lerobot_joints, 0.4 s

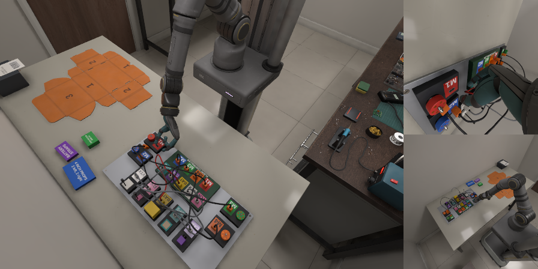R joints 6 35 9 120 -59 -25 -55, 527 81 48, 76 -16 -62, -7 94 -33, 15, tips 13 20 104, 13 58 105, 5 37 63. Torso joints 580. Base. Camera 748 437 696, -45 -36 -82, -67 74 5
{"j1.pos": 6.1, "j2.pos": 35.4, "j3.pos": 9.2, "j4.pos": 120.1, "j5.pos": -58.7, "j6.pos": -24.8, "j7.pos": -55.2, "grip.pos": 18, "thumb_x.pos": 12.7, "thumb_y.pos": 20.1, "thumb_z.pos": 104.2, "index_x.pos": 13.1, "index_y.pos": 58.5, "index_z.pos": 104.9, "middle_x.pos": 5.4, "middle_y.pos": 36.6, "middle_z.pos": 62.7, "t1.pos": 580.5, "forward.pos": 0.0, "left.pos": 0.0, "turn_left.pos": 0.0}

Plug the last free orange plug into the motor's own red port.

{"j1.pos": 15.0, "j2.pos": 37.1, "j3.pos": 12.1, "j4.pos": 110.4, "j5.pos": -103.7, "j6.pos": -29.3, "j7.pos": -8.5, "grip.pos": 18, "thumb_x.pos": 13.2, "thumb_y.pos": 19.2, "thumb_z.pos": 104.3, "index_x.pos": 13.0, "index_y.pos": 58.6, "index_z.pos": 104.9, "middle_x.pos": 5.4, "middle_y.pos": 36.6, "middle_z.pos": 62.8, "t1.pos": 580.8, "forward.pos": 0.0, "left.pos": -0.2, "turn_left.pos": 0.0}
